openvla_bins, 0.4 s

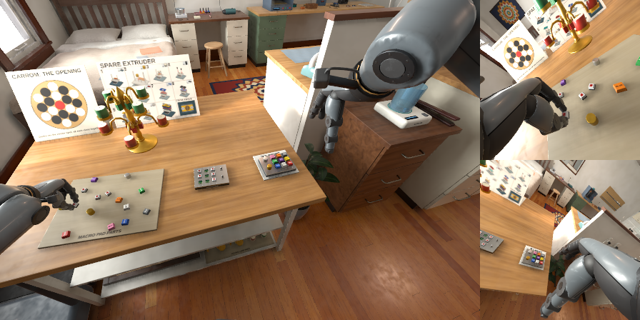R 183 -69 434, 0 70 72, 7 -72 69, 96, tips 17 -13 122, 29 106 124, 6 107 125, -18 107 121. L -547 139 639, 0 66 75, 30 72 -63, 1, tips 16 -33 123, 24 -57 125, 6 -44 72, -13 -40 64. Camera 1405, 0 -69 -72

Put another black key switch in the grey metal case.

128 128 128 128 128 128 255 128 128 128 128 128 128 128 128 128 128 128 128 192 104 130 127 166 168 0 128 128 128 128 128 128 128 128 128 128 128 128
